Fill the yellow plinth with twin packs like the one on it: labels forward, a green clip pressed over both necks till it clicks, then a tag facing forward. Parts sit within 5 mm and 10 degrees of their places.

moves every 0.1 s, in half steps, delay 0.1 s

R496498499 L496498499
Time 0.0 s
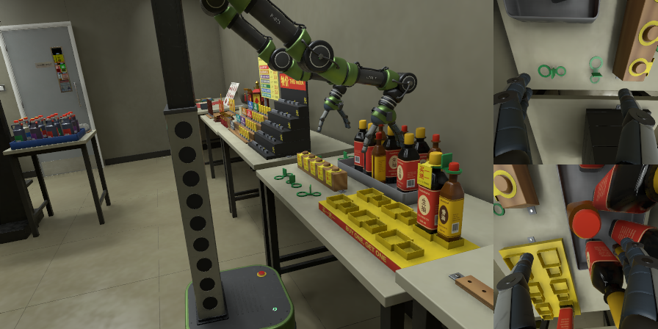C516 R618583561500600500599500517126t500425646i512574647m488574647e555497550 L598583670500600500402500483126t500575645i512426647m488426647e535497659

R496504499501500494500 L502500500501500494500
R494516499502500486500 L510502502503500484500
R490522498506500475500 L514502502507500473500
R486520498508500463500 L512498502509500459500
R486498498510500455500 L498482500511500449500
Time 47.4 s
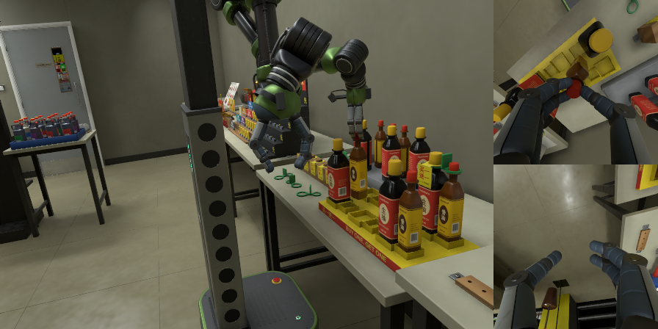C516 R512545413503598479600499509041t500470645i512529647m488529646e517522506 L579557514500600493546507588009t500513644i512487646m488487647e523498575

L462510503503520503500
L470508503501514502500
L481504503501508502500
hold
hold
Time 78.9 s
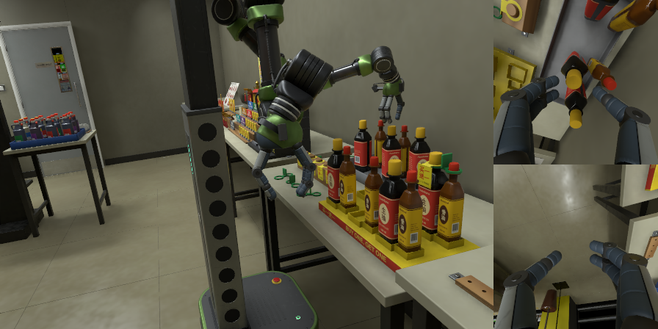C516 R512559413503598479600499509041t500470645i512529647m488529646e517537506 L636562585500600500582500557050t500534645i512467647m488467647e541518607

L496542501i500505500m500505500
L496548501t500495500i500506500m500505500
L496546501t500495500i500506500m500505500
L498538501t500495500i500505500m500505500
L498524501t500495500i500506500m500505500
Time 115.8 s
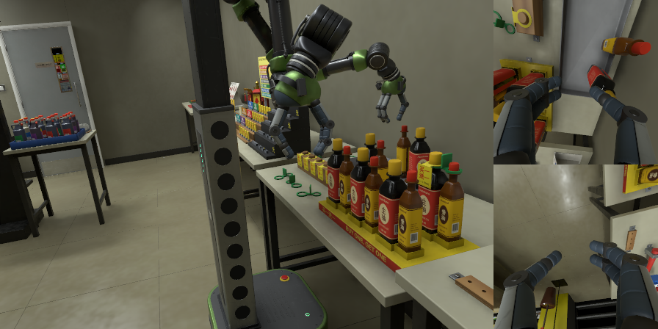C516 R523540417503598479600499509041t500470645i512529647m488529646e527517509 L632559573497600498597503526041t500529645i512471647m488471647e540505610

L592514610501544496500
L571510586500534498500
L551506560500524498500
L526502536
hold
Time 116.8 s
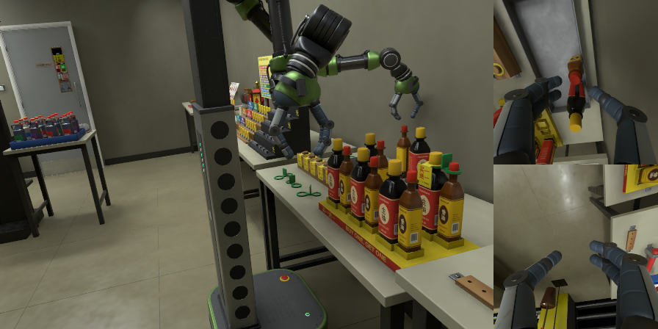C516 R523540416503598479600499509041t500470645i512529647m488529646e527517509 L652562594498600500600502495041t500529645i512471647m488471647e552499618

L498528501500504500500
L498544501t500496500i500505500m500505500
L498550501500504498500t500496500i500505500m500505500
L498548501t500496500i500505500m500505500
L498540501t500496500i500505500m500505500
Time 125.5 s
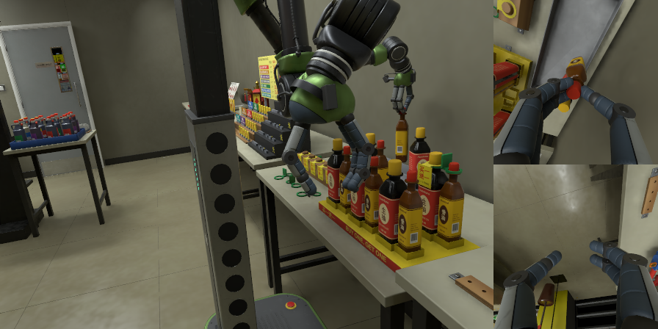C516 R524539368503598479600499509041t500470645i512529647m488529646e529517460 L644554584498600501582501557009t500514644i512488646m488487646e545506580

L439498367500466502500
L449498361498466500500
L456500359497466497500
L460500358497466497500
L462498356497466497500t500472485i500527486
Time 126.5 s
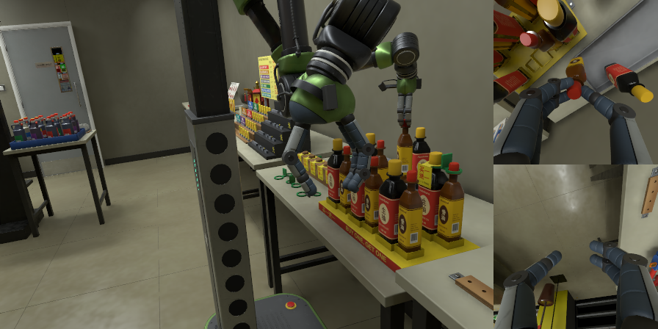C516 R524540367503598479600499509041t500470645i512529647m488529646e529517460 L624555530499600498548503587009t500514644i512489646m488487646e541505559

L464500359496466501500
L462500364496466501500
L462504375498468501500
L462508391498470501500
L463512412498472501500
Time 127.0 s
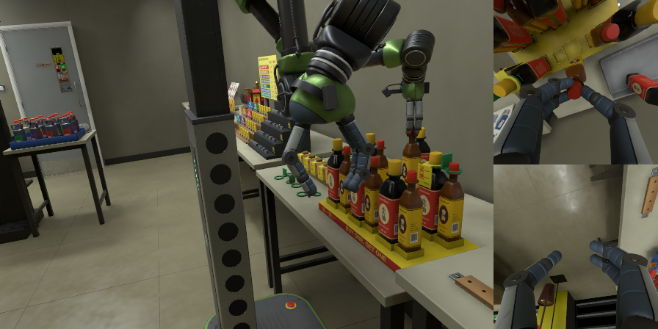C516 R524540367503598479600499509041t500470645i512529647m488529646e529517460 L615556500499600495525505597009t500514644i512489646m488487646e546494541

L466514431498476500500
L471512453500482500500
L479510470500488500500
L487504486500492500500
hold
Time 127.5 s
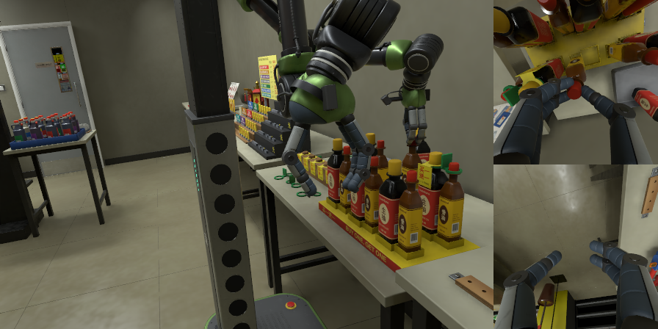C516 R524540367503598479600499509041t500470645i512529647m488529646e529517460 L610559488500600495512505599009t500514644i512489646m488487646e547488534

L496498499
hold
hold
hold
L498506501498502500500
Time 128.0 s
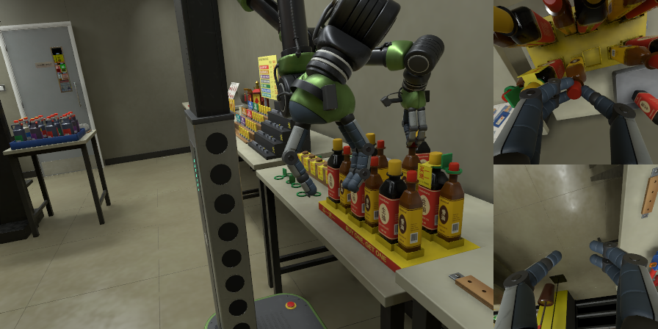C516 R524540367503598479600499509041t500470645i512529647m488529646e529517460 L609559487500600495510505599009t500514644i512489646m488487646e547488533

L498518501m500531481
L498530501500502500500
L498536501
L496534501
L496530501
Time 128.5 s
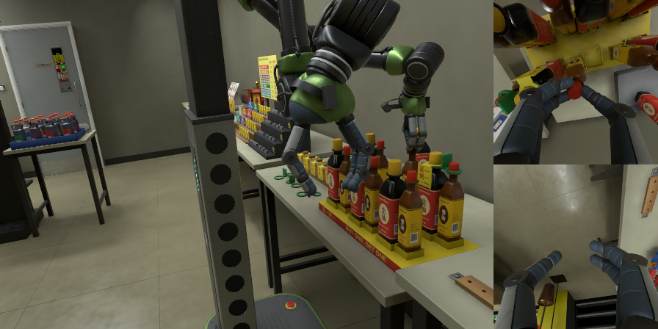C516 R524540367503598479600499509041t500470645i512529647m488529646e529517460 L609564487500600495511505599009t500514644i512489646m488487646e548486533

L496518501
L496508501
hold
hold
hold
Lt500485494i500514494m500517492
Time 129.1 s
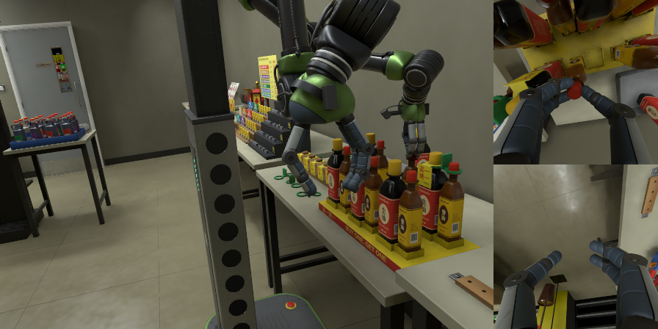C516 R524540367503598479600499509041t500470645i512529647m488529646e529517460 L609568487500600495511505599009t500514644i512489646m488487646e550484531

L498492501t500499500i500501500m500501500
L498480501t500501500i500499500m500499500
L499466504t500502500i500498500m500498500
L503452511500504500500t500503499i500497499m500497499
L510444525500506500500t500508499i500490499m500492499
L526454558500514498500t500516500i500482500m500484500
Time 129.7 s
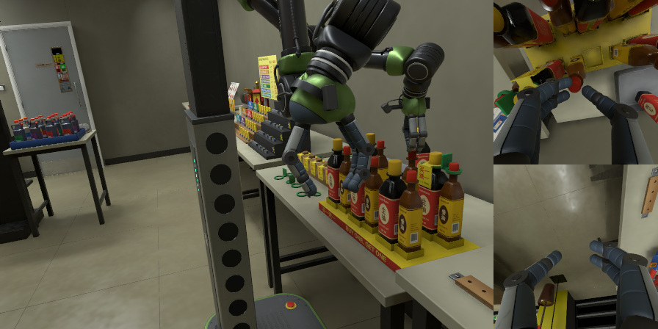C516 R524540367503598479600499509041t500470645i512529647m488529646e529517460 L610562488500600495512505599020t500520644i512484646m488482646e548487534

L546468594502520499500t500514501i500483501m500485501
L562486629502526499500
L573496651502530499500
L578502662502534499500m500498500
L582506665502536499500t500501500
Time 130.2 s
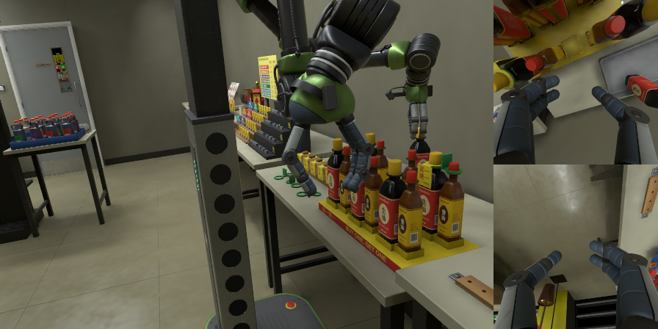C516 R524540367503598479600499509041t500470645i512529647m488529646e529517460 L621558508500600496527504596048t500533645i512467647m488468647e548494544

L580508665504536499500
L580508665505536497500
L580508665505536497500
L579510667505534497500
L577510660502534499500
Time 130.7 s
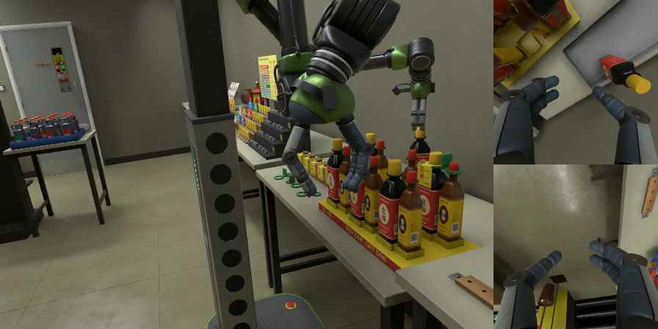C516 R524540367503598479600499509041t500470645i512529647m488529646e529517460 L639560540499600498550502587050t500534645i512467647m488467647e551499559

L570510648502530499500
L555506615502524499500
L539504582502518499500
L521502547
hold
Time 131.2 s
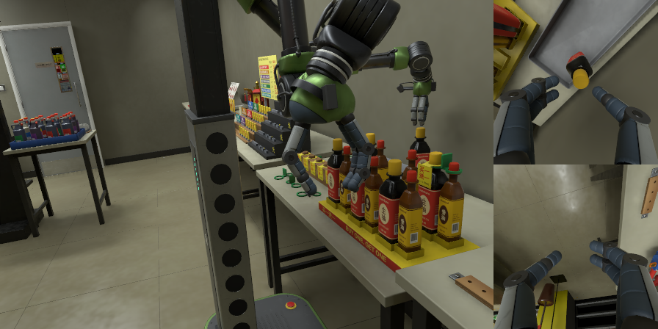C516 R524539368503598479600499509041t500470645i512529647m488529646e529517460 L653562564499600500564501576050t500534645i512467647m488467647e558497569

hold
hold
hold
L498510501t500496500i500505500m500505500
L498524501500498498500t500495500
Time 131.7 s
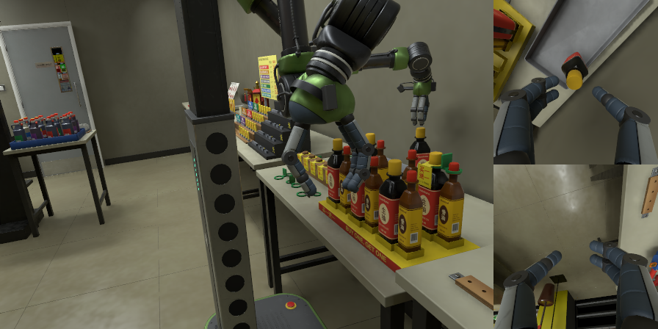C516 R524540367503598479600499509041t500470645i512529647m488529646e529517460 L653562565499600500565501576050t500534645i512467647m488467647e558496570

L498540501t500495500i500505500m500505500
L498548501t500495500i500506500m500506500
L498546501499500498500t500495500i500506500m500506500
L498538501t500495500i500506500m500506500
L498524501t500495500i500506500m500506500
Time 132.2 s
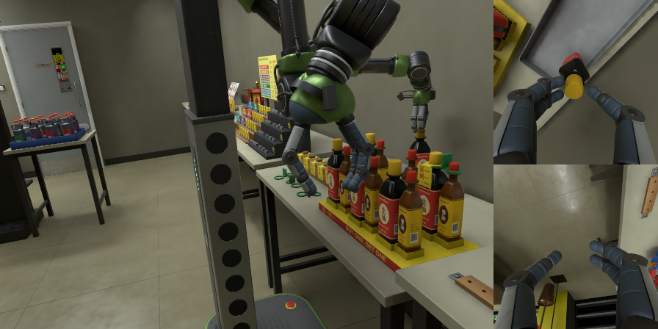C516 R524540367503598479600499509041t500470645i512529647m488529646e529517460 L654570565500600500565500576033t500526645i512476647m488476647e559495570

Lt500495500i500506500m500506500
Lt500495500i500501500m500501500
Lt500495500
Lt500494498i500507498m500507498
Lt500481491i500520492m500521492
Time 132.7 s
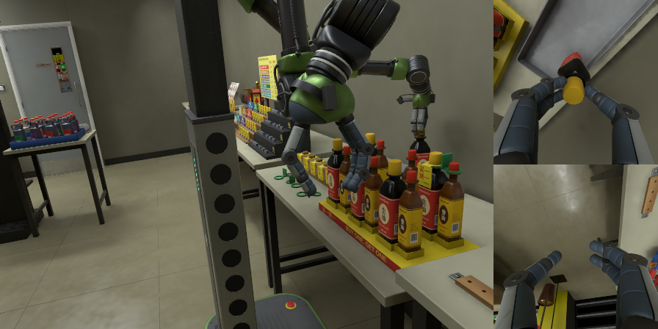C516 R524540367503598479600499509041t500470645i512529647m488529646e529517460 L654572565500600499565500576024t500520646i512478647m488478647e560495570

L497492503t500470482i500530486m500531486
L497480503t500467480i500530485m500531485
L498462501i500529486
L498444500
L495442495500504498500t500469482i500530486
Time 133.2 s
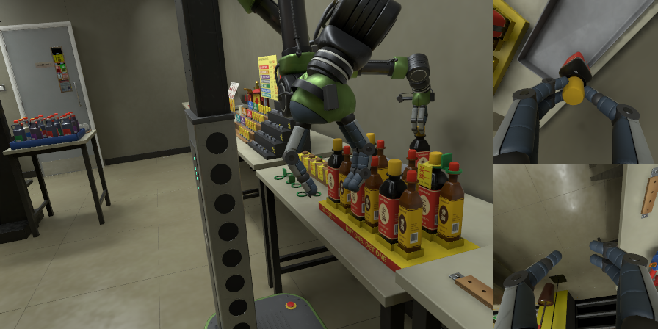C516 R524540368503598479600499509041t500470645i512529647m488529646e529517460 L654570566500600500565500576019t500518644i512481646m488481646e559496570

L490446489500506500500
L486452482500510500500
L482460475500514500500
L476464463500518500500
L469468451500524500500
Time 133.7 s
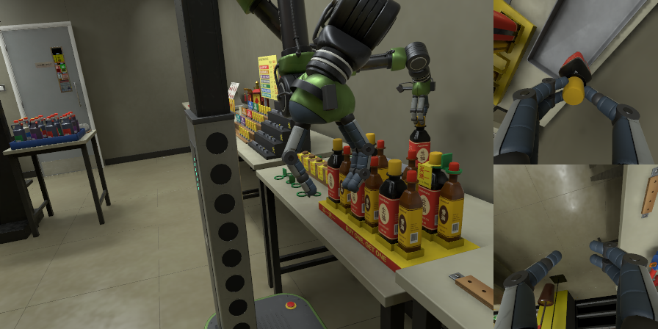C516 R524540367503598479600499509041t500470645i512529647m488529646e529517460 L652561562501600500569500572019t500518644i512481646m488481646e556498570

L458468431500532500500
L448466414500542500500
L438470395500552500500
L431476383500558500500
L427482374500562500500
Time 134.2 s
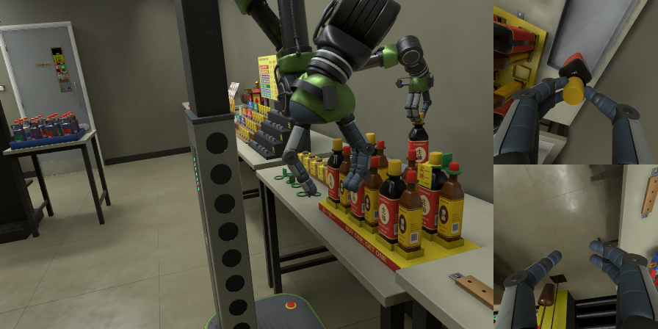C516 R524540367503598479600499509041t500470645i512529647m488529646e529517460 L642556547500600500585500552019t500518644i512481646m488481646e547504567

L424486371498564501500
L424488371498566501500
L421492374500566502500
L418494378500566500500
L416498386500564502500
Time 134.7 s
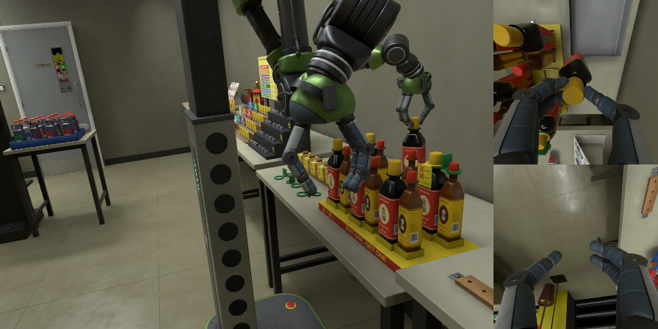C516 R524540367503598479600499509041t500470645i512529647m488529646e529517460 L627554522500600500600500510019t500518644i512481646m488481646e536509563

L414504402500558502500
L417508419499552504500
L428514436499542504500
L443514450499532504500
L459512465500522502500
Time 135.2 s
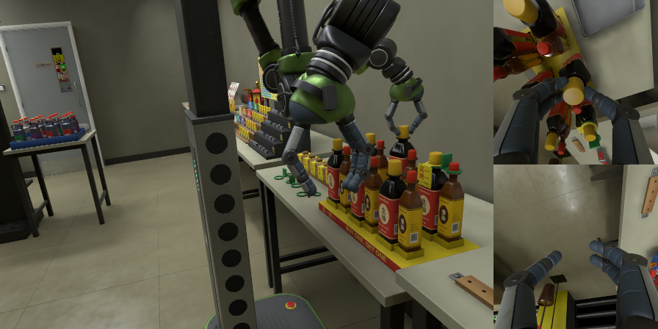C516 R524540367503598479600499509041t500470645i512529647m488529646e529517460 L610556504498600501596502473019t500518644i512481646m488481646e527512561

L473508477500514502500
L483504487
hold
hold
L498496501498500500500
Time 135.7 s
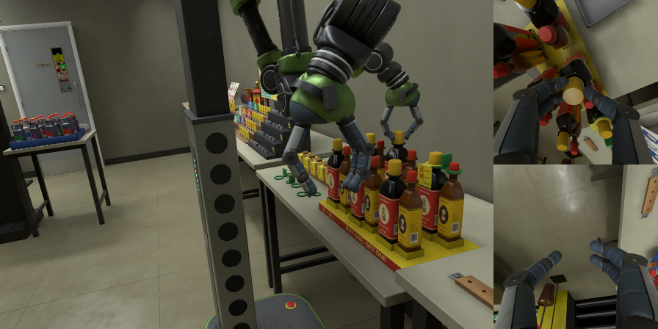C516 R524540367503598479600499509041t500470645i512529647m488529646e529517460 L606558500497600501594503465019t500518644i512481646m488481646e525512561

hold
hold
L498494501
L498496501500504500500
L500500502500508500500
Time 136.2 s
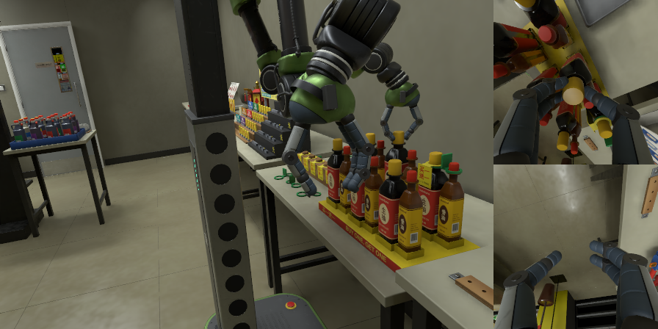C516 R524540367503598479600499509041t500470645i512529647m488529646e529517460 L606558500497600500594503465019t500518644i512481646m488481646e525512561

L499508504500510500500
L499516504500510500500t500469483i500530485m500531485
L499522504
L498526500
L497526497500502498500
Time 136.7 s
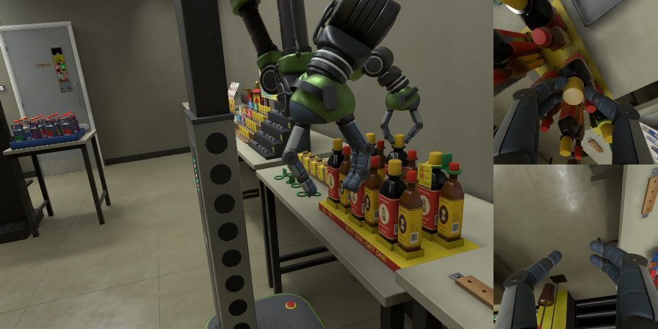C516 R524540367503598479600499509041t500470645i512529647m488529646e529517460 L607562501497600501592503460019t500518644i512482646m488481646e525512562

L497524497
L496518499
hold
L498500501500500500500
hold
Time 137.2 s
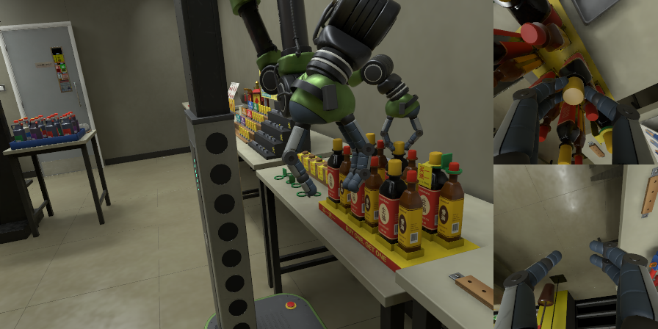C516 R524540367503598479600499509041t500470645i512529647m488529646e529517460 L606566500497600501591503459019t500518644i512482646m488481646e525513562

hold
L498500501t500476489i500524490m500524490
L498496501t500492497i500508497m500509497
L496484501t500501500i500499500m500499500
L495468503t500502500i500498500m500498500
L494448507500498500500t500502500i500497500m500497500
L492436516500494500500t500503500i500496500m500496500
L484442547500484500500t500505500i500495500m500495500
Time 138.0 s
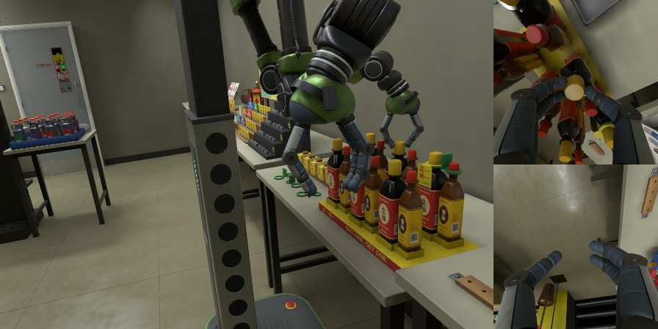C516 R524540367503598479600499509041t500470645i512529647m488529646e529517460 L606563500497600501591503459026t500522644i512479646m488478647e525512562

L475456582500472500500t500504501
L462474623500458500500t500503501m500498500
L453488651502448500500
L447500666501442502500i500499500
L448510672501440502500t500501500
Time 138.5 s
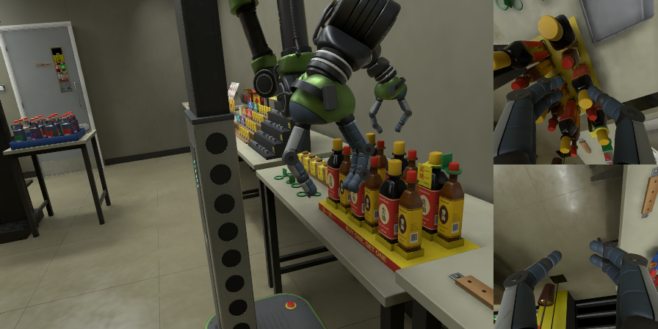C516 R524540367503598479600499509041t500470645i512529647m488529646e529517460 L602555517497600500598503478035t500527645i512474647m488474647e518516570

L452524671502438500500
L456538671504438501500
L463552670504436499500
L467560671504434499500
L469566670504434499500
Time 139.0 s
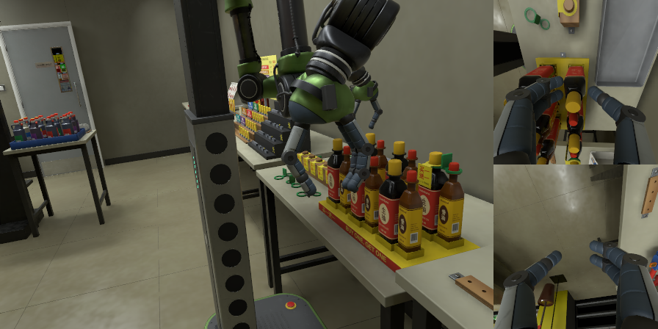C516 R524540367503598479600499509041t500470645i512529647m488529646e529517460 L595560551496600500598504520036t500527645i512474647m488474647e502519582

L469568670504434499500
L469570670503434497500
L469570670503434497500
L469572670503434497500
L469572670504436499500
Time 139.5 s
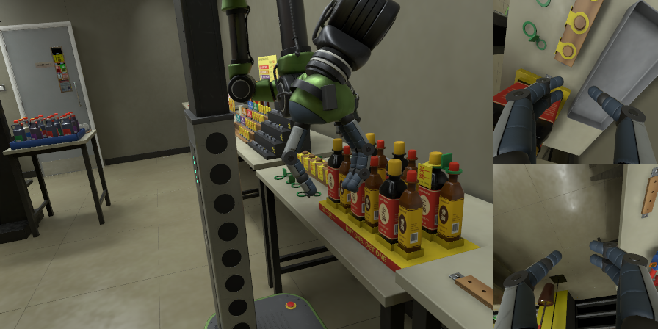C516 R524540367503598479600499509041t500470645i512529647m488529646e529517460 L590573584498600499579502561037t500528645i512474647m488474647e492519584

L471572670504436499500
L470570672504434499500
L470570672502434499500
L470570672502434499500
L471570670502434499500
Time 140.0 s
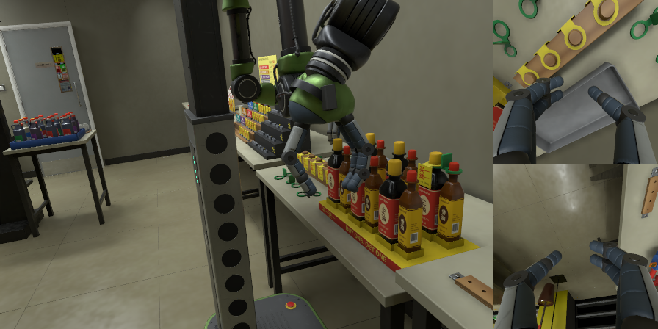C516 R524540367503598479600499509041t500470645i512529647m488529646e529517460 L586587618499600499544501590037t500528645i512474647m488474647e496519583

L471570670502434499500
L470570672502434499500
L471568670502436500500
L472564660502438500500
L474556644502444500500
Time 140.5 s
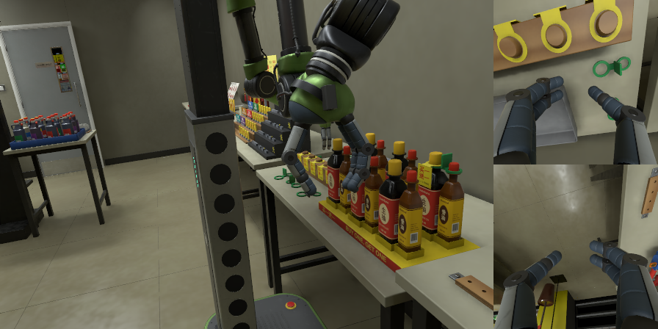C516 R524540367503598479600499509041t500470645i512529647m488529646e529517460 L582600651500600499501501600037t500528645i512474647m488474647e512518592

L480542612502456500500
L484528579502470500500
L489514543
L493506519
hold
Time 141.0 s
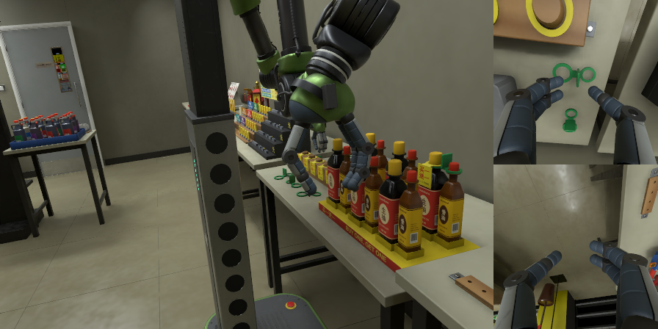C516 R524539368503598479600499509041t500470645i512529647m488529646e529517460 L579609673500600499472501596037t500528645i512474647m488474647e527511607

hold
hold
hold
hold
hold
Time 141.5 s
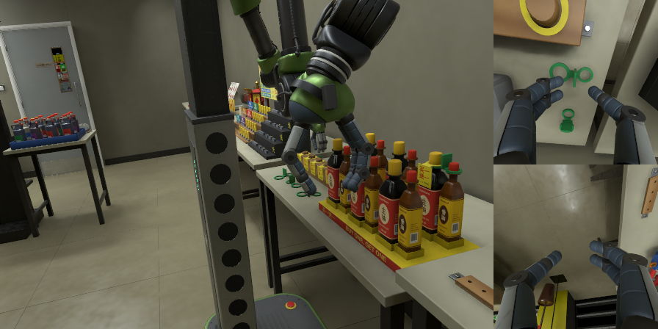C516 R524539368503598479600499509041t500470645i512529647m488529646e529517460 L579609674500600500472500596037t500528645i512474647m488474647e527511608

L500500500
hold
hold
hold
L498512500500498498500
L497526497
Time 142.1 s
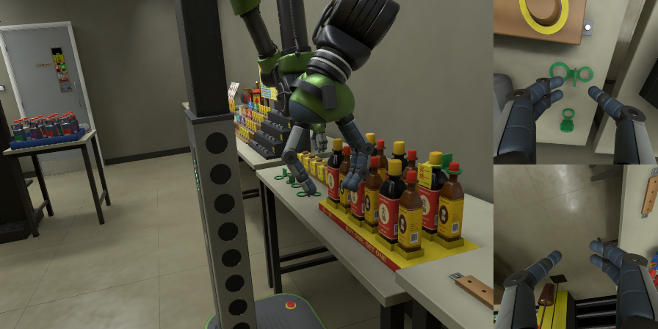C516 R524539368503598479600499509041t500470645i512529647m488529646e529517460 L580609674500600500472500596037t500528645i512474647m488474647e528511608

L497538497
L498542500
L498538500
L498532500
hold
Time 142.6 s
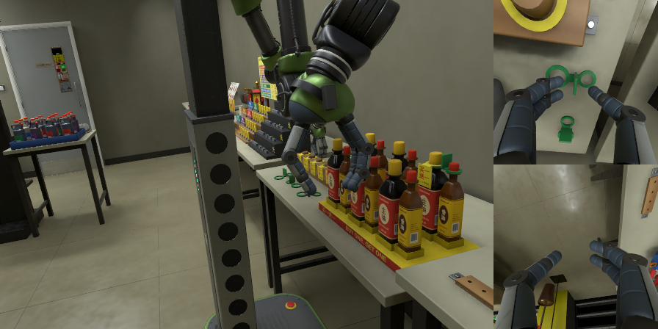C516 R524539368503598479600499509041t500470645i512529647m488529646e529517460 L579617673500600500471500596037t500528645i512474647m488474647e532508612

hold
L498502500500498500500
hold
hold
hold
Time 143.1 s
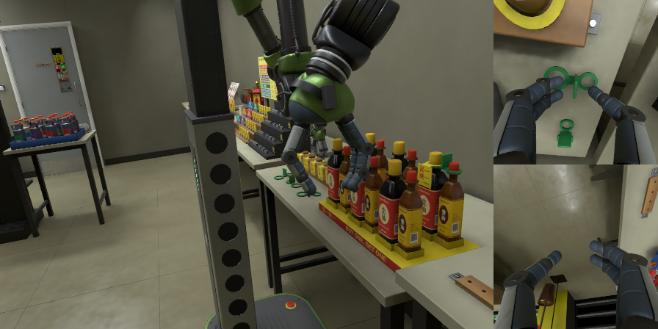C516 R524539368503598479600499509041t500470645i512529647m488529646e529517460 L579619673500600500470500595037t500528645i512474647m488474647e535505615

hold
L498498500500502500500t500496500i500505500m500505500
hold
Lt500496500i500505500m500505500
L498498501t500496500i500505500m500505500
Lt500496500i500505500m500505500
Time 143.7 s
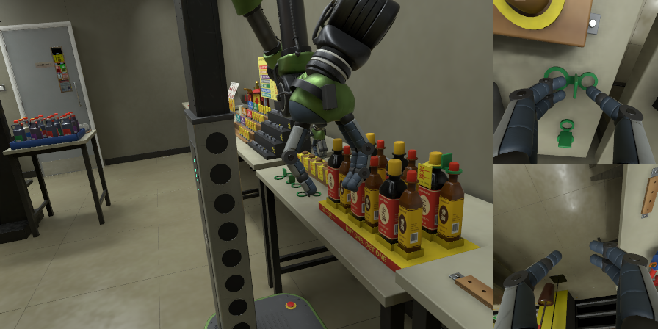C516 R524539368503598479600499509041t500470645i512529647m488529646e529517460 L579619673500600500471500596028t500524645i512478647m488478647e535506615

Lt500496500i500505500m500505500
Lt500496500i500505500m500505500
L498498500t500496500i500505500m500505500
Lt500496500i500505500m500505500
Lt500496500i500505500m500505500
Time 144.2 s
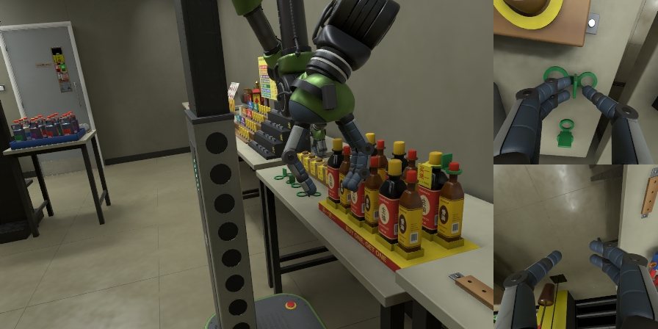C516 R524539368503598479600499509041t500470645i512529647m488529646e529517460 L579619674500600500471500596015t500518645i512485647m488485647e535506615

Lt500496500i500505500m500505500
Lt500496500i500505500m500505500
Lt500496500i500505500m500505500
L498498500t500496500i500505500m500505500
L498486500t500495498i500505498m500505498
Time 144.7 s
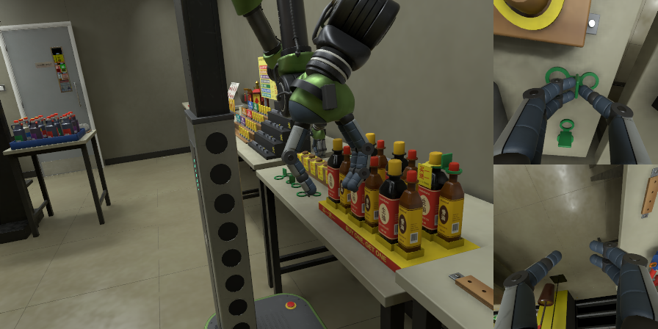C516 R524539368503598479600499509041t500470645i512529647m488529646e529517460 L579618674500600500471500596003t500512645i512492647m488492647e535506615

L499472496500498500500t500481490i500515492m500515492
L505450481500488498500t500470480i500524485m500524485
L511436455501476496500t500467477i500527483m500527483
L525428420502456490500m500527483
L533426387501440488500t500469479m500528483
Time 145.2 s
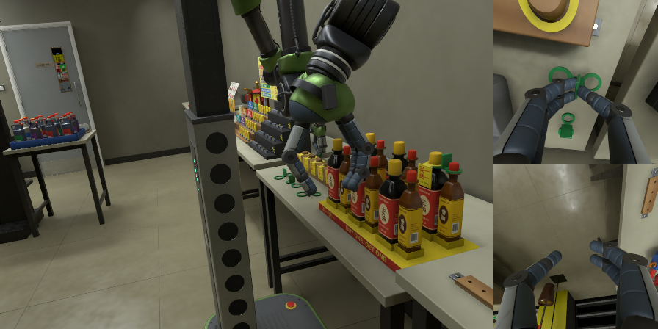C516 R524539368503598479600499509041t500470645i512529647m488529646e529517460 L580611670501600501464500593000t500509643i512494646m488494646e527512605

L541432364500428484500
L546438353498420483500i500527483
L548450345497416481500
L549458339493412480500
L550466337491410477500
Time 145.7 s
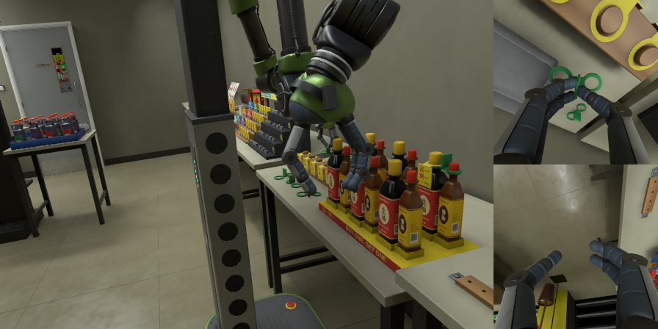C516 R524540367503598479600499509041t500470645i512529647m488529646e529517460 L588599646511599504427505569000t500509643i512494646m488494646e521515595

L548468335490408475500
L548468335488410474500
L548468335484410473500
L548464335482412475500
L548460337479412476500
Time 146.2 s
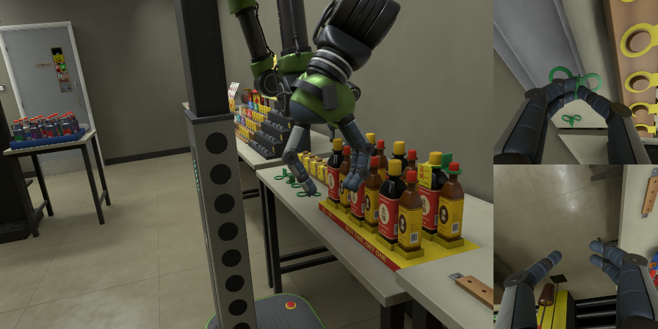C516 R524540367503598479600499509041t500470645i512529647m488529646e529517460 L597593613524597508404523514000t500509643i512494646m488494646e518517588

L545450338478416482500
L543442342476418488500
L540432345476422496500
L539424347477424500500
L539416349478426505500
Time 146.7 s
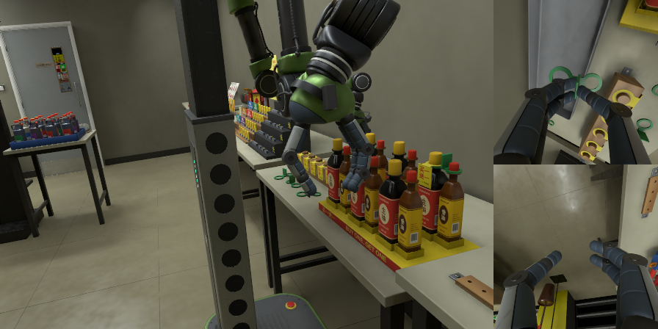C516 R524540367503598479600499509041t500470645i512529647m488529646e529517460 L605583581530595512416532457000t500509643i512494646m488494646e517517583

L537412348479428509500
L534412350481428510500
L530414351483430510500
L524416349485430509500
L516418347487432509500t500470480i500528483
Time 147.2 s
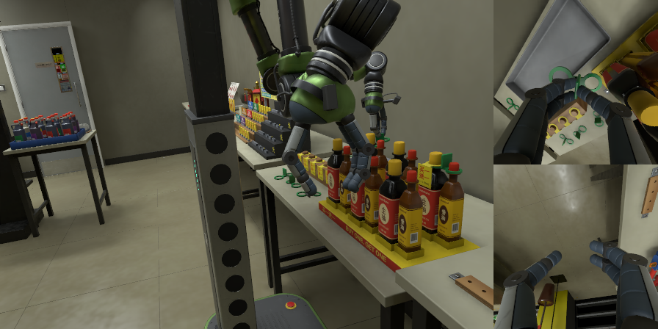C516 R524540367503598479600499509041t500470645i512529647m488529646e529517460 L611566551519597513446521419000t500509643i512494646m488494646e526514577

L507422345489432510500
L499428343491434510500
L492440339494434509500
L485454339496436507500
L483474347496440507500
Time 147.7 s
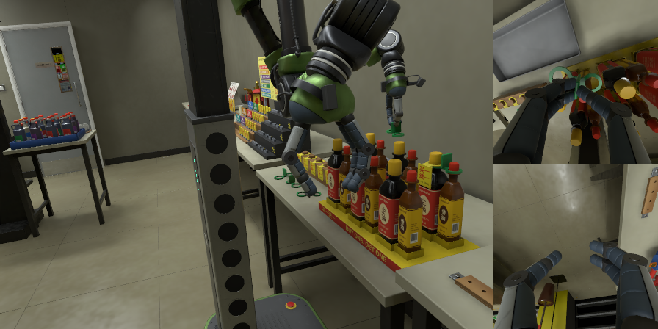C516 R524540367503598479600499509041t500470645i512529647m488529646e529517460 L612551520506599513487514402000t500509643i512494646m488494646e534510566

L481492363499448506500
L486502395499460504500
L488506427500472502500
L491504461498484501500
hold
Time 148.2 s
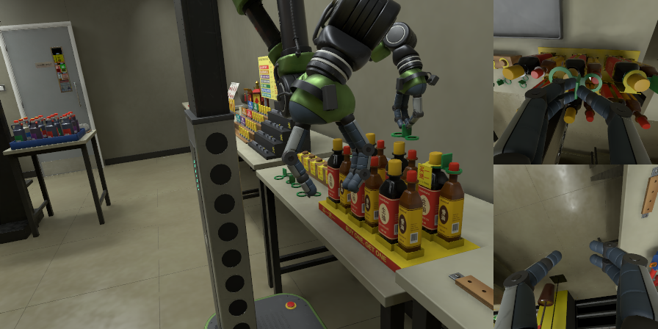C516 R524540367503598479600499509041t500470645i512529647m488529646e529517460 L608549494498599514520514403000t500509643i512494646m488494646e537505555

hold
hold
hold
hold
hold
hold
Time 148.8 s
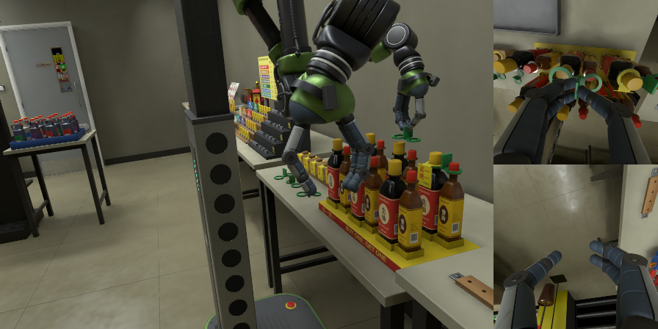C516 R524540367503598479600499509041t500470645i512529647m488529646e529517460 L608549492497599512523513404000t500509643i512494646m488494646e537505554

hold
L497498503t500470481m500529482
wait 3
L495510503502502499500
L495522503502504499500
L495536503
L495542503
